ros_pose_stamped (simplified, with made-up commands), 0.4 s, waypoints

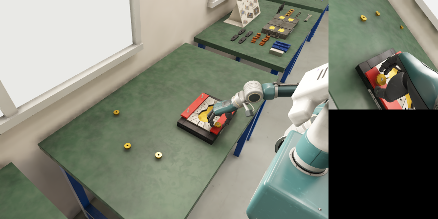R 369 -301 916, 0 -1 -100, 87 49 0, 37, tips 16 21 124, 24 73 125, 7 73 126, -10 40 66, -21 39 59. Base. Camera 131 436 1696, 43 -58 -69, -79 -62 2
pose: {position: {x: 0.3693, y: -0.3007, z: 0.9159}, orientation: {x: 0.503, y: 0.864, z: -0.001, w: 0.003}}
gripper: {position: 0.0374}
thumb: {thumb_x: 0.0155, thumb_y: 0.0207, thumb_z: 0.1239}
index: {index_x: 0.0239, index_y: 0.0728, index_z: 0.1253}
middle: {middle_x: 0.0067, middle_y: 0.0733, middle_z: 0.1257}
ring: {ring_x: -0.0102, ring_y: 0.0402, ring_z: 0.0661}
little: {little_x: -0.0211, little_y: 0.0392, little_z: 0.0592}
base: {forward: 0.0000, left: 0.0000, turn_left: 0.000}

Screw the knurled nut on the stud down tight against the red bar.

pose: {position: {x: 0.3696, y: -0.3016, z: 0.9149}, orientation: {x: 0.274, y: 0.962, z: -0.001, w: 0.002}}
gripper: {position: 0.0378}
thumb: {thumb_x: 0.0155, thumb_y: 0.0204, thumb_z: 0.1240}
index: {index_x: 0.0239, index_y: 0.0730, index_z: 0.1253}
middle: {middle_x: 0.0067, middle_y: 0.0732, middle_z: 0.1257}
ring: {ring_x: -0.0104, ring_y: 0.0405, ring_z: 0.0656}
little: {little_x: -0.0207, little_y: 0.0392, little_z: 0.0592}
base: {forward: 0.0001, left: 0.0001, turn_left: 0.000}
